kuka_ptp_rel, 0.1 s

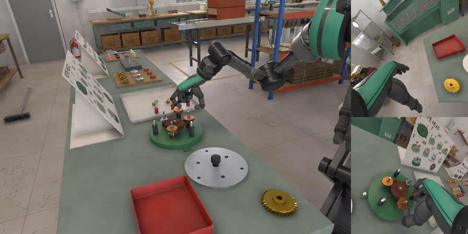R joints -10 39 34 126 20 -96 48, 373 -510 90, 1 0 -100, 56 -83 0, 29, tips 16 16 107, 16 77 107, 6 44 74, -10 40 66, -21 39 59. L joints 105 29 -78 115 65 -97 82, 461 1 263, 0 0 -100, -100 0 0, 96, tips 15 12 123, 21 -106 124, 4 -106 125, -13 -107 122, -28 -104 102. Torso joints 235. Camera 891 87 468, -54 -71 -46, -77 63 -6

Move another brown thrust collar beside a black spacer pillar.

R: PTP_REL {A1 -0.65, A2 -0.83, A3 -0.67, A4 -0.60, A5 -0.95, A6 1.59, A7 0.14}
R: GRIP(28.8)
